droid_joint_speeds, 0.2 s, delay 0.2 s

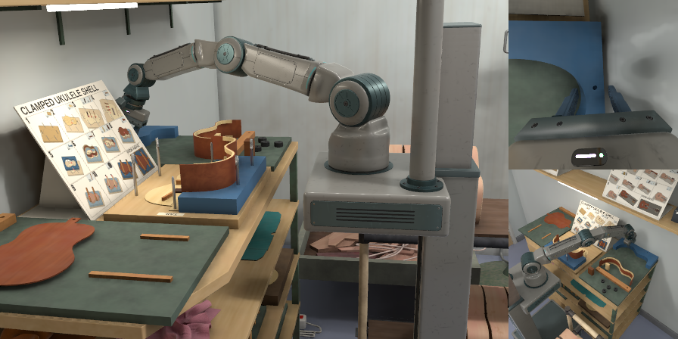R joints 28 71 15 36 -6 51 67, 808 -289 937, 41 0 -91, 91 -1 41, 57. Torso joints 564. Base. Camera 33 1357 1346, 20 -94 -28, -98 -20 -4

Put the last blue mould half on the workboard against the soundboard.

[0.00, 0.00, 0.00, 0.00, 0.00, 0.00, 0.00, 0.49, 0.000, 0.000, 0.000, 0.00]
